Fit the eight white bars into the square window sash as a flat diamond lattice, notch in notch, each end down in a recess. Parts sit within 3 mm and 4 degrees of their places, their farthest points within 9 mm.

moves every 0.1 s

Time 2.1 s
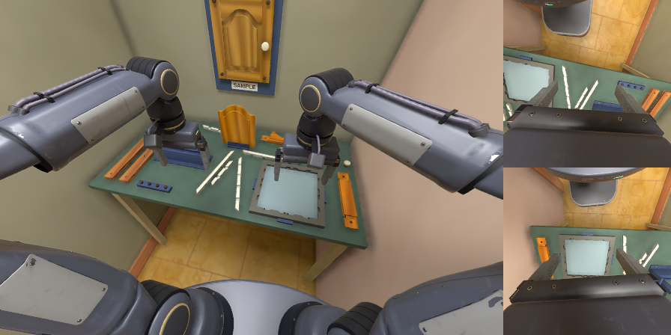C548 R527598324500600500401500511110e570538258 L450597336500600500401500511110e421539264

R500499499 L500499499
R500497499 L500497499
R500491499e500491500 L500491499e500491500
R500483499e500482500 L501482499e500482500
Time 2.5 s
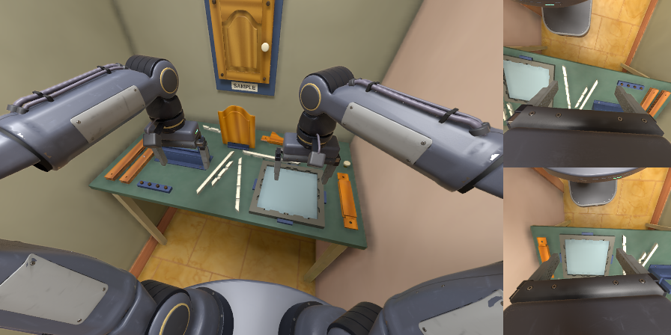C548 R527598324500600500401500511110e570539258 L450597336500600500401500511110e421540264

R500475498e500476500 L501475499e500476500
R501472498e500477500 L500472498e500477500
R501472499e500477500 L500472499e500477500
R500476499e500478500 L500476499e500478500
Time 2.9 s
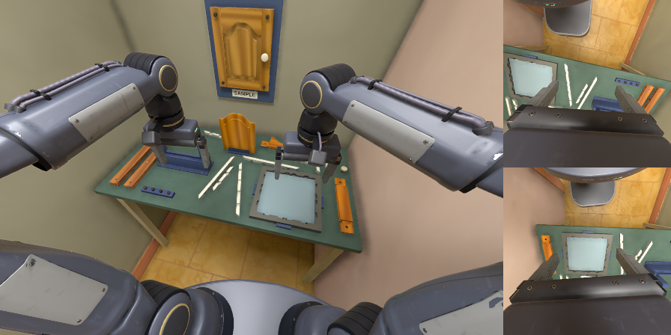C548 R527596324500600500401500511110e570539258 L450595337500600500401500511110e421540264

R500477499e500478500 L500478499e500478501
R500478499e500478500 L500478499e500478500
R500480499e500478500 L500480499e500478500
R500487499e500480501 L501486498e500480500
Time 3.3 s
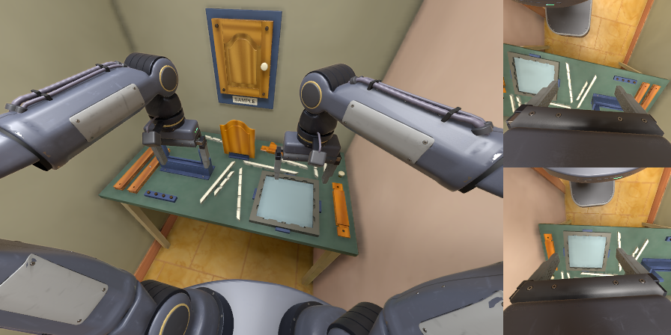C548 R527597324500600500401500511110e570539258 L450596337500600500401500511110e421540264

hold
hold
hold
R500498499
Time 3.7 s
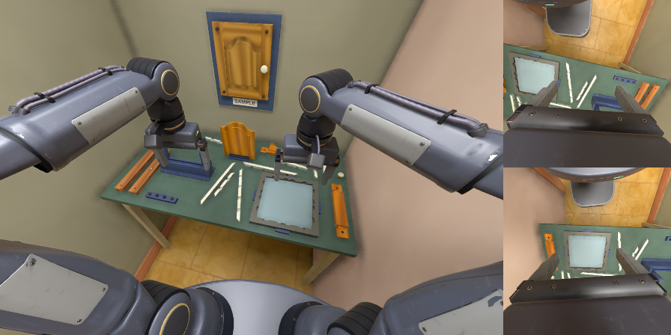C548 R527598324500600500401500511110e570538259 L450597336500600499401500511110e421539264

L500498499
B501501498
B506507490
B515516477
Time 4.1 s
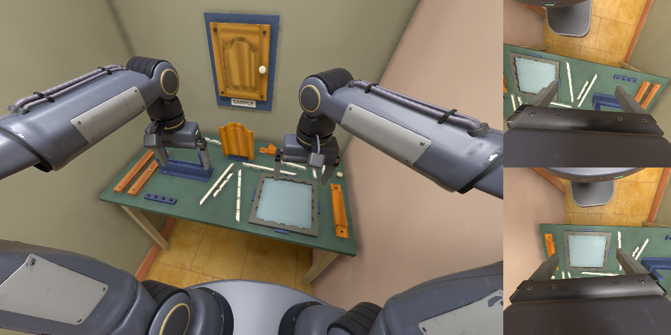C547 R527598325500600500401500511110e569538259 L450597337500600500401500511110e420539264

B525527463
B534535451
B541542440
B544544435
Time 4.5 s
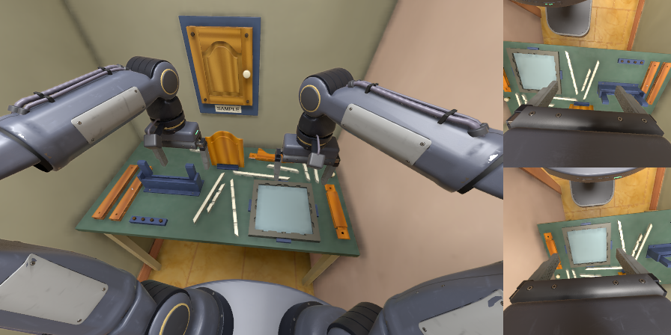C548 R527598324500600500401500511110e571538258 L450597337500600500401500511110e422539260

B545546433
B545545433
B542542439
B535536448
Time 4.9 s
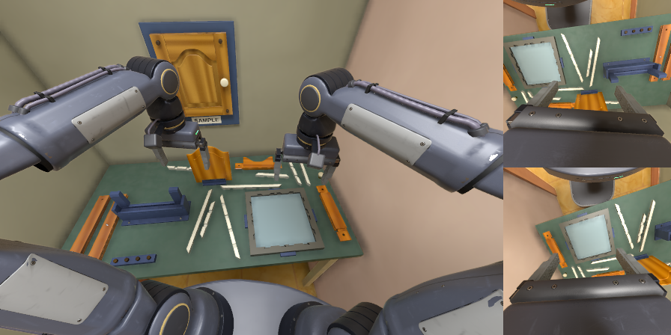C548 R527598324500600500401500511110e572538258 L450597336500600499401500511110e423539260

B527528459
B517518474
B508508489
hold
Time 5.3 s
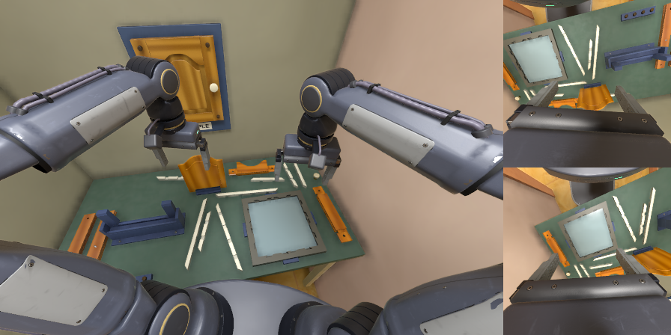C548 R527598324500600500401500511110e570538257 L451597336500600499401500511110e421539263

hold
hold
hold
R495505500500500500460 L496504503500502500460
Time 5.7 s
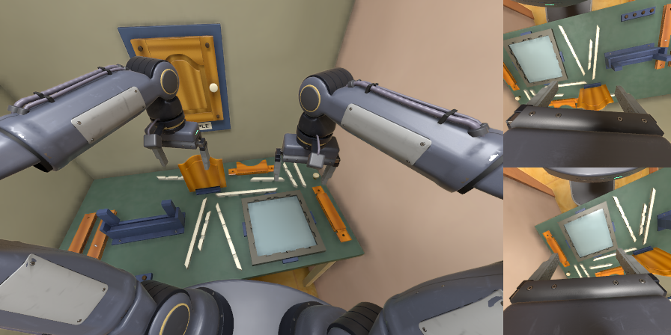C548 R527598324500600500401500511110e570538258 L450597337500600500401500511110e421539264

R489511500500500500460 L491509506501506500460
R478521501500500500460 L484518512502511500460
R470531502 L478525518503515500460
R465537502500499500460 L474530522503517501460
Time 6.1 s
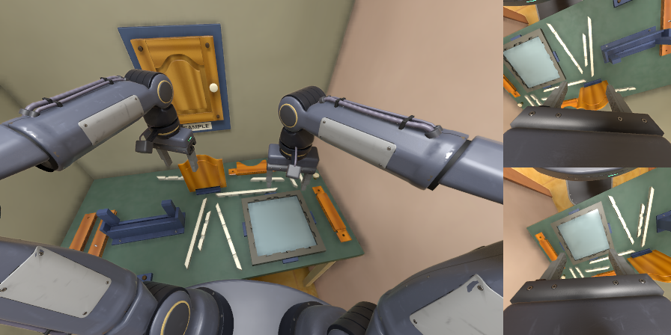C548 R519606325500600500401500511081e566538264 L444604342500600502403500524074e421539266

R463538502500499500460 L472532523504518501460
R462538503501499500460 L472532524504519500463
R462538502501500501469 L472533524504519499500
R463538503 L472532524504519499500
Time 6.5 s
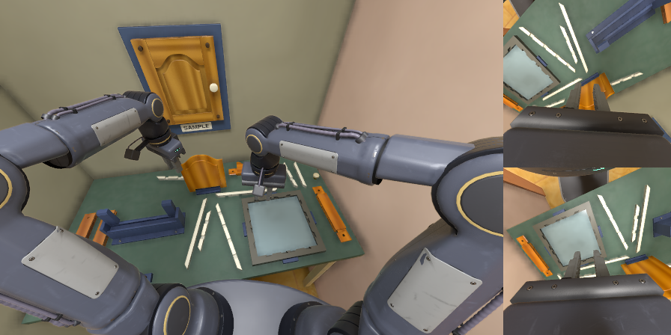C548 R502624327500600500401500510022e557540275 L432619353502600507414498552023e421540273

R464537503500500501500 L472531522504518500500
R464537503500499500500 L472530522503518500500
R463537503 L472531522503519499500
R463538503 L472532523504519498500
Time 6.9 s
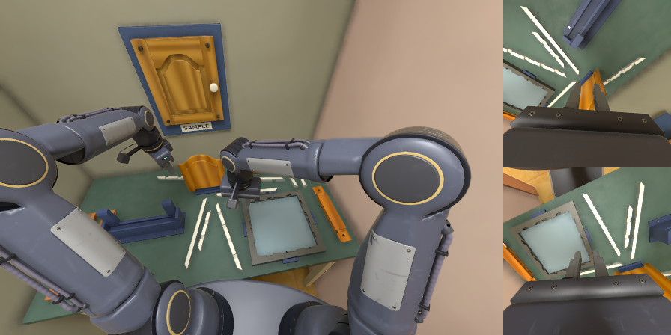C548 R487640328501600499400501509022e544545286 L420633362506599510431497572023e418544282

R464537502 L473532523504519498500
R464538502 L475533524503519499500
R464537503501499501500 L477534526503519499500
R463538503 L479536528503519498500
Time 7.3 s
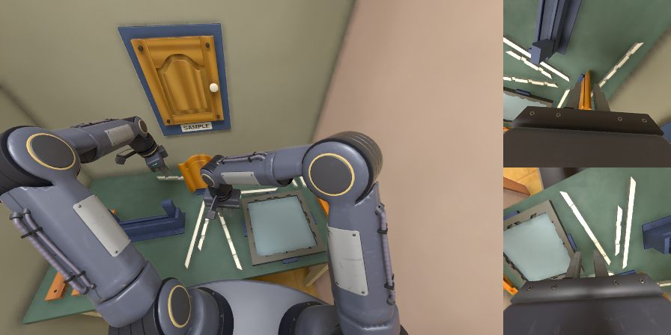C548 R471656330500600500400500509022e529553295 L409647373512599511452495588023e413553295

R463537503 L482537530503518498500
R463538503 L486539532503518499500
R464537503 L491539533502517499500
R465537502 L496540534502516499500
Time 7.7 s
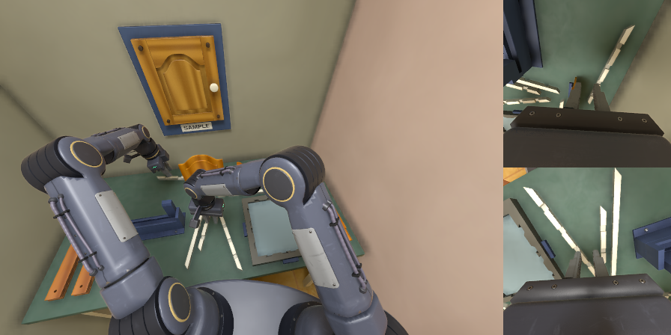C548 R456672331500600500400500509022e514566300 L404664387517598510475494597023e407569309

R467534502 L501539533502515499500
R474529502 L506538533502515499500
R483522501 L509535531502513500500
R493516500 L510529524502510500500
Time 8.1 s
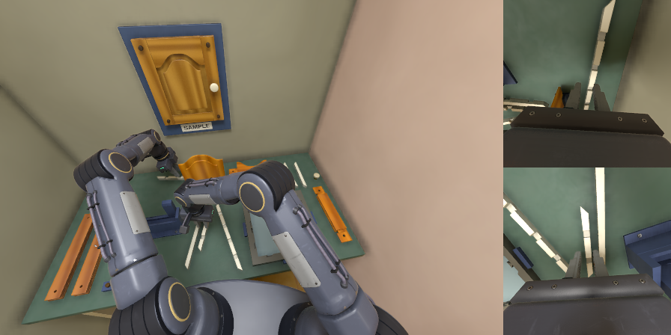C548 R446683332500600500400500509022e503578302 L406679400520598509495492600023e407589322

R498513499 L508521515501506500500
R501507499500499500500 L504514506
R501502499 L502512502
L501507500
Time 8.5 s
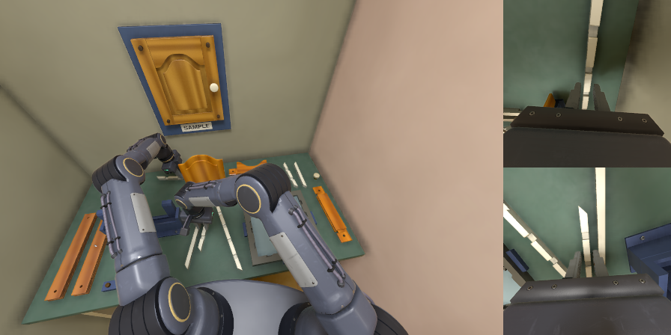C548 R446686332500600500400500508022e502580303 L407686403521597508498492600023e409598327

L501502499
hold
hold
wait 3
R502499498 L502497498
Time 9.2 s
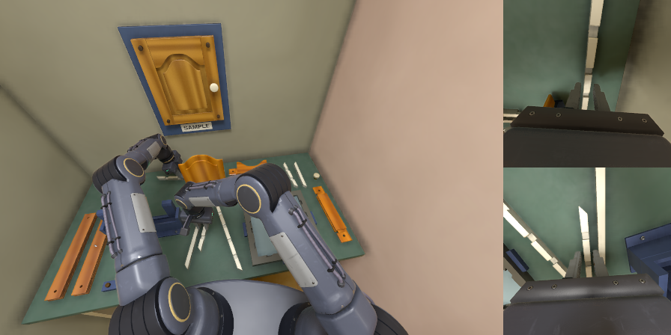C548 R446686332500600500400500508022e502580303 L407686403521597508498492600023e409598327

hold
hold
L501498498
hold
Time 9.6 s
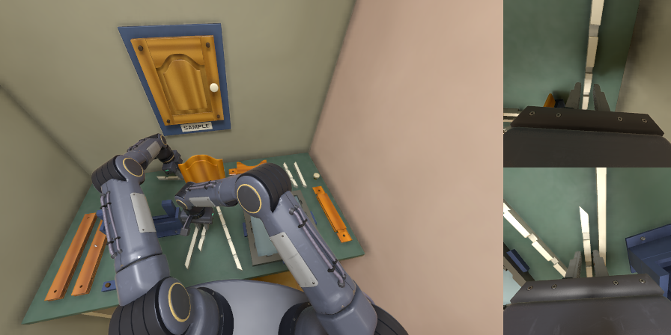C548 R446686332500600500400500508022e502580303 L408686403521597508498492600023e409597327

hold
R500502499
R500506500
R501512501501501501500
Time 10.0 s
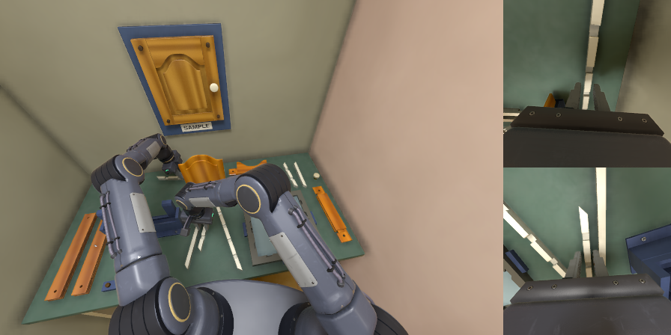C548 R446687332500600500400500508022e502581303 L408686403521597508498492600023e409597326

R501517500
R501517499500500500500 L501499499
R500512499
R501506499
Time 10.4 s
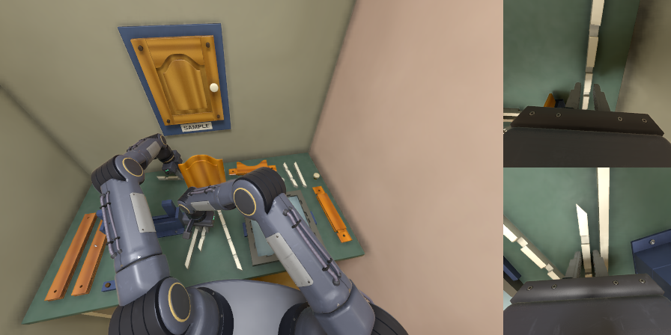C548 R446694332500600500400500508022e500585304 L408686403521597508498492600023e409597326

hold
hold
R501499499500500500478
hold
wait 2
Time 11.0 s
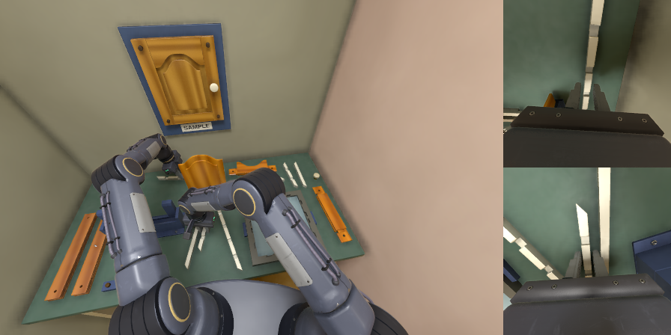C548 R446694332500600500400500508017e500585304 L408686403521597508498492600023e409597326

hold
hold
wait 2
R501492499
R501483499e506492500
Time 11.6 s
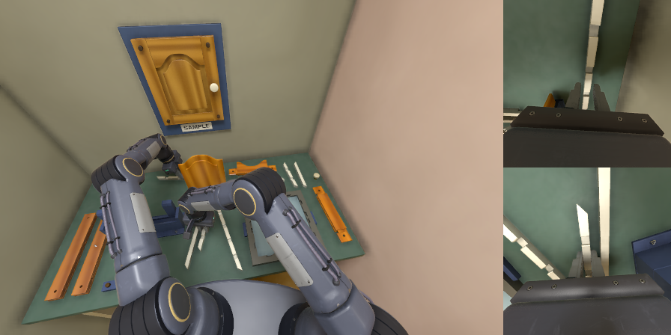C548 R446693332500600500400500508013e500585304 L408686403521597508498492600023e409597326

R503472500e510485499
R507469502500501500500e512482498
R519475506500504499500e516482500
R532486510500507499500
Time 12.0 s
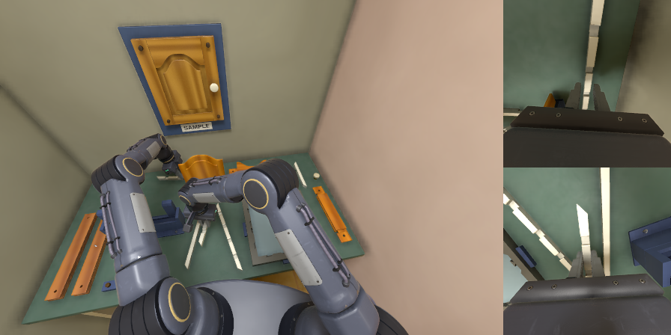C548 R451682334501600500401501512013e505577304 L408686403521597508498492600023e409597327

R543495514500510498500
R549498517500512497500
R551499517499513497500
R552500517499514497500
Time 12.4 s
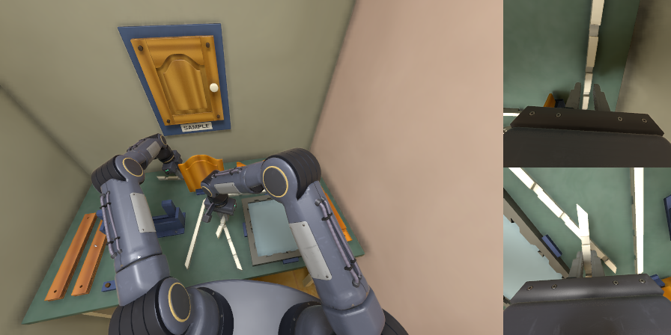C548 R471682341504600499404504529013e515572306 L408686403521597508498492600023e409597327

R553499517499515497500
R551499516499514497500
R553499517499514497500
R552500517499513497500
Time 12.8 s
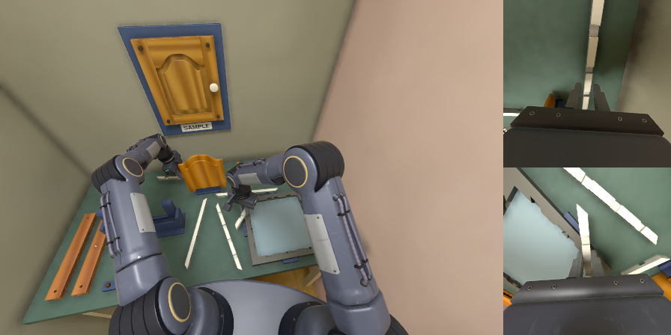C548 R492682348507600496412508547013e525569308 L407686403521597508498492600023e409597326

R547502515499511497500
R539506513499509498500e520506510
R526510508499506499500
R514512504
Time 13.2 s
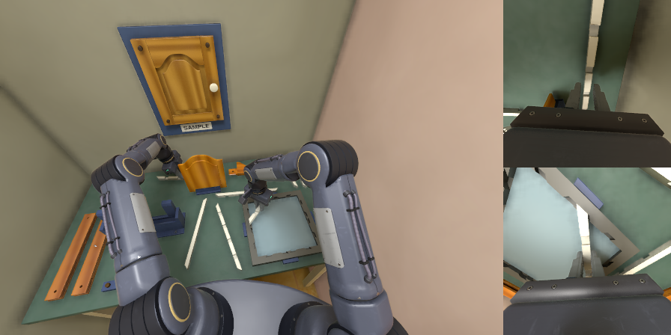C548 R505685353509599493418511557013e533570312 L407686403521597508498492600023e408597326

R505508501
R502503500
hold
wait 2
R500502499
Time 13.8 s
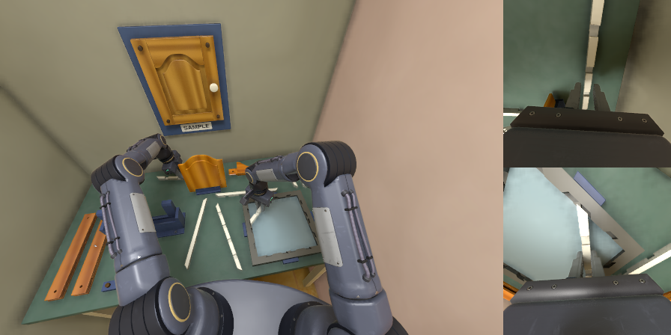C548 R506687354509599494418511557013e533572313 L407686403521597508498492600023e408597326

R500505499
R500506499
R500506499
R500504500
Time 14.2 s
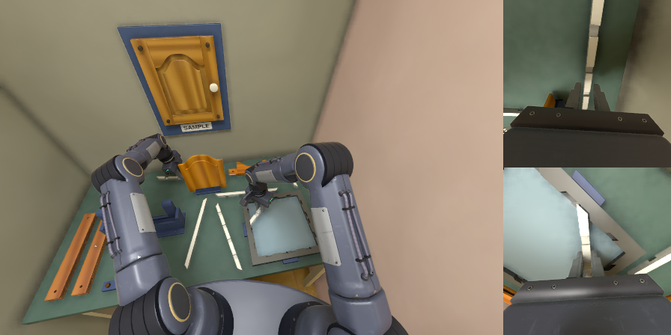C548 R506689354509599493418511557013e533573314 L407686403521597508498492600023e408597326

R499501501
R498501501
R497501501
hold
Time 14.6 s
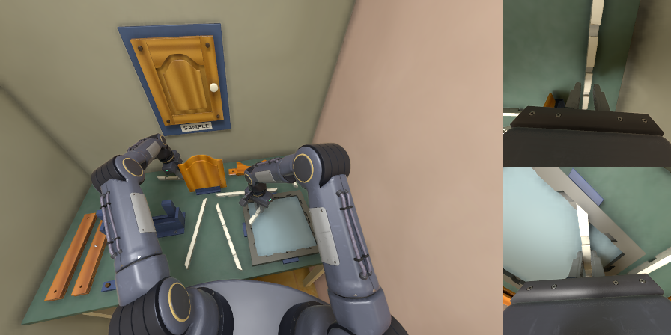C548 R505690354509599493418512557013e532574314 L407686403521597508498492600023e408597326

R499501500501500502500 L501499499
R500502499503500504500 L502503500501501500500
R501503499504500505500 L504507500
R502502498504500506500 L505513500
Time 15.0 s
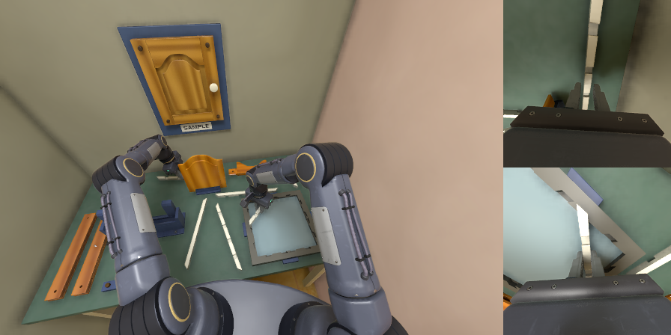C548 R505691354506600496418508557013e533574314 L408687403521597509499491600023e408598327

R502502498504500506500 L505516501
R502502498 L504516501
R501502499 L503510500
hold
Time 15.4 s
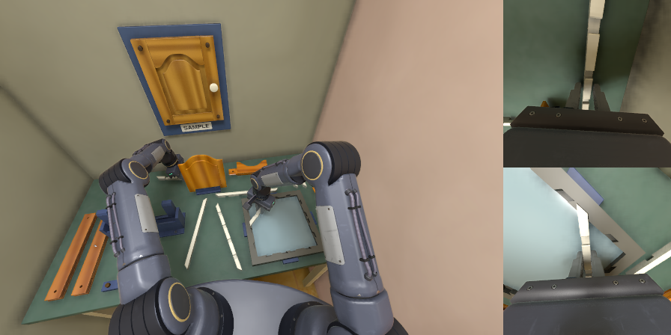C548 R506692354500600500418500557013e536573314 L409694404521597509499491600023e409603328

hold
hold
R501501499500500500510 L501499499500500500477
hold
hold
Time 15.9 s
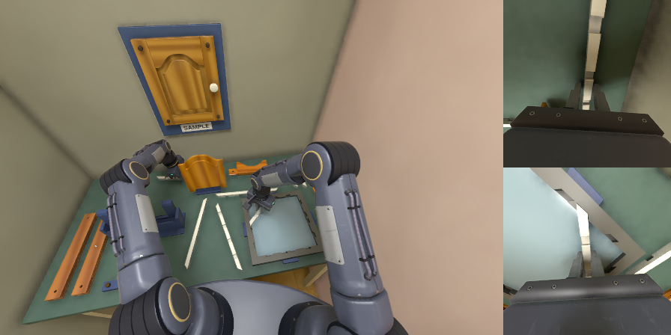C548 R506692354500600500418500557013e536573314 L409694404521597509499491600023e409603328

hold
hold
hold
hold
hold
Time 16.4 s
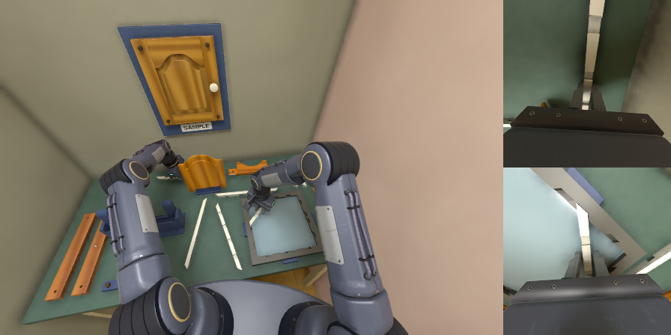C548 R506692354500600500418500557023e536573314 L409694404521597509499491600013e409603328

R501490498
R501482499500501500500 L501497499
R502475500500505500500 L501490499
R504475502498509500500 L501481499
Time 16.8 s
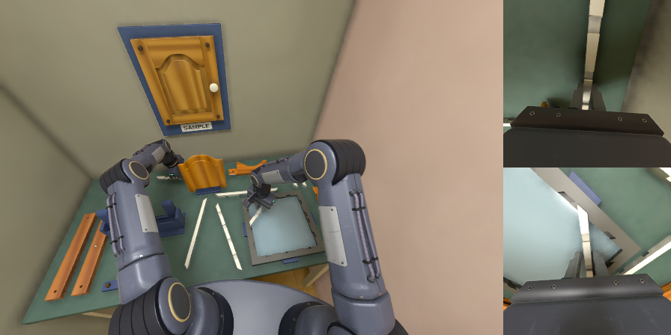C548 R506687354500600500419501559023e537569312 L409693404521597509499491600013e409602328

R507482505497514501500 L502469499
R510493508497518501500 L505460499500499500500
R513499511496520501500 L510454501500496501500
R514499513496520501500 L516452500500494501500
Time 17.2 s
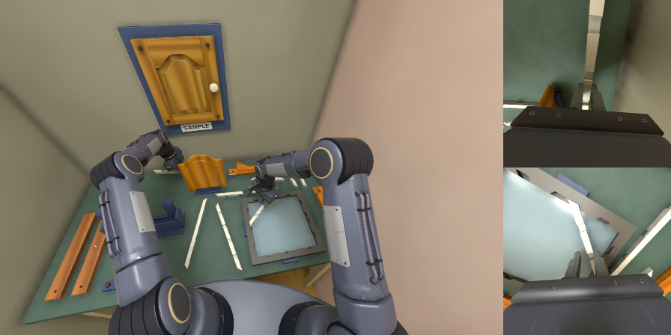C548 R509682357499600496433502574023e539569312 L410681404521597509498491600013e410592326

R515499514497520502500 L522450500501493501500
R515499515497520502500 L524448499501493500500
R515500515497519502500 L526448497500492500500
R515500515497519502500 L526450496500492501500
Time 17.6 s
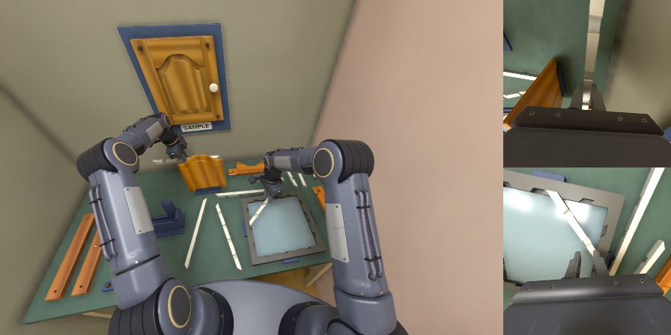C548 R514682363495599491456505590023e543572315 L419661404519597512488490599013e415578321

R516499515497520502500 L529449494500492501500
R516499515497520503500 L530450492500492501500
R515499516498520503500 L532451490500492501500
R514499515498520503500 L533455488499492501500
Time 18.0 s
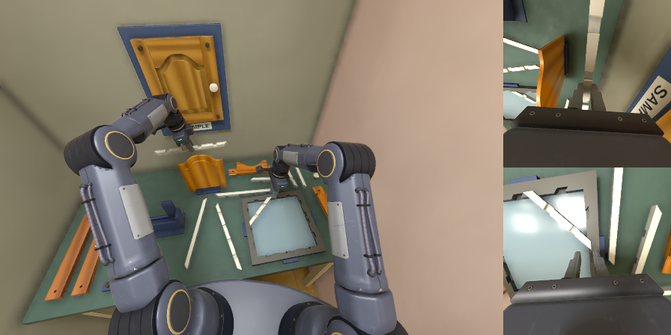C548 R520682370489599489482509598023e546576317 L430640402516598514477490597013e422566315

R515499516498520503500 L536457484499491501500
R515500516498520503500 L539461481500490501500
R515500516499520504500 L541470476500489501500
R514499516499519504500 L543480472500489501500
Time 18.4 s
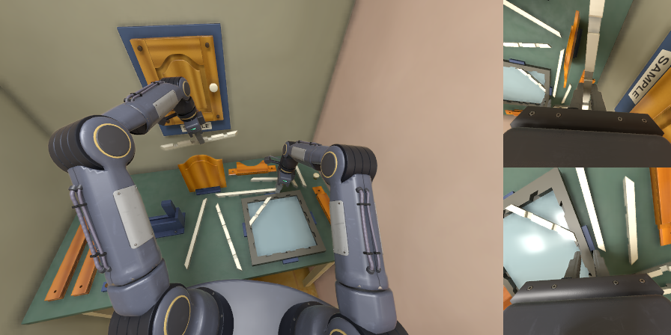C548 R527682378480598491514512598023e550580319 L447623394511598516462489592013e429555307

R515499516499519504500 L544493468500489501500
R515499517499520504500 L544505466500489501500
R515499517499520504500 L541516465499489500500
R514499517500520503500 L539523465499490500500
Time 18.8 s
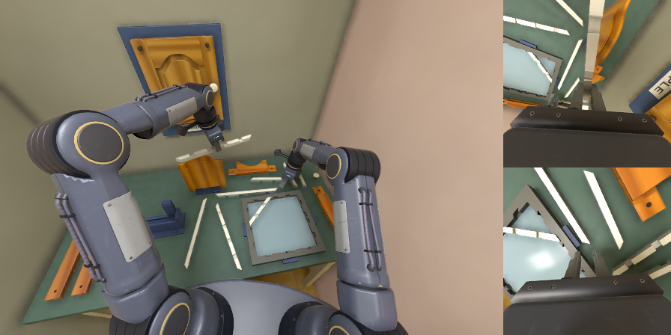C548 R532682384474596495537515592023e555584321 L463623383508598518450489586013e434548299

R514499517500520503500 L535528467500490500500
R515499518500521504500 L535532467500491500500
R515499518501520504500 L534535468500491500500
R514499517501520504500 L532536471500492500500
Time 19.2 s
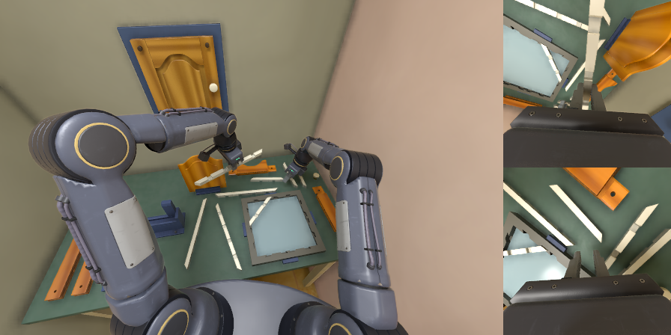C548 R539682393468595504563518575023e558587322 L479637368505598518437489577013e439545296

R514499517501520504500 L532538471501492500500
R516499517502520503500 L532537472501493500500
R515499518502520503500 L533538473501493500500
R514498517502521504500 L534538474500493499500
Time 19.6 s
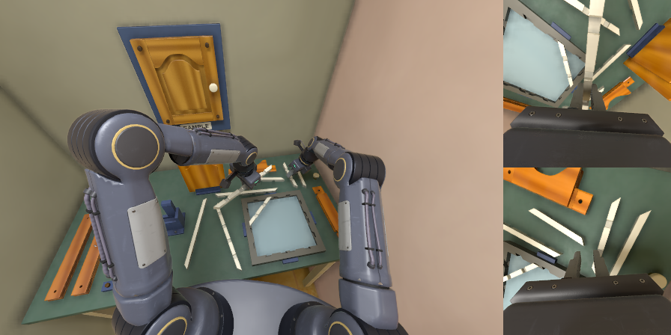C548 R545682400466593515581521555023e561589322 L492652357502598520430488570013e450546299

R513499515502521504500 L536538475500494499500
R511499512502520503500 L536536475501494499500
R508500509502517502500 L539534475501494499500
R505502506502513501500 L541531476501495498500
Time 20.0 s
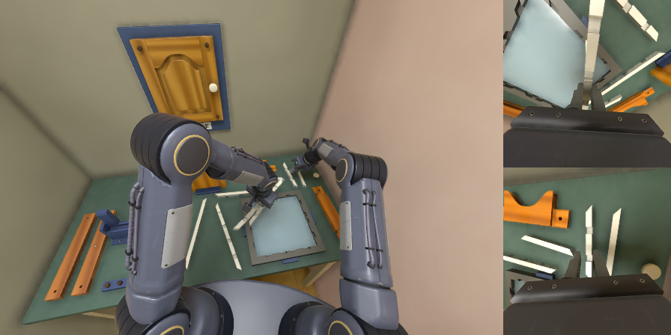C548 R549682406467591526592524531023e562589322 L507668347502598521423488563013e468550301

R502507503502507501500 L544528477501495498500
R500511500e504509503 L543525478502496499500
R499509498500500500500e504508502 L542523479502497499500
L538522482501498499500
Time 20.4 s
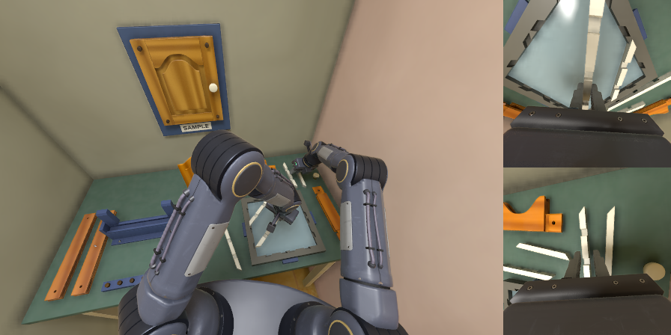C548 R550685407468590530594524526023e563591322 L523678339502597523420488559013e488558297

R499499499 L525519488500498498500
L514517493
L504509498
L501503499
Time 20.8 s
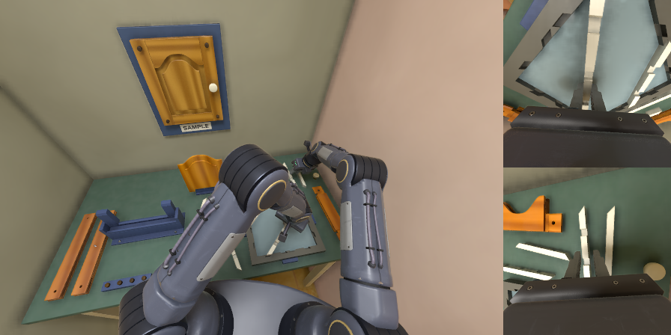C548 R550686407468590530594524526023e563591322 L532686335503597523418489557013e496563296

hold
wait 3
L498499499
R498499499 L497500499
L497500499501500500500
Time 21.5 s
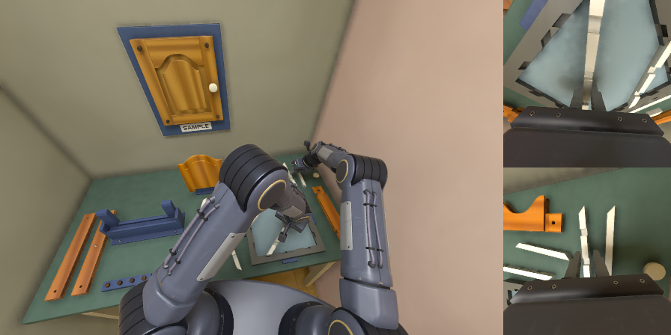C548 R550686407468590530594524526023e563591322 L532686335503597523418489557013e496563296

R498499499
hold
hold
L498499500499500499500
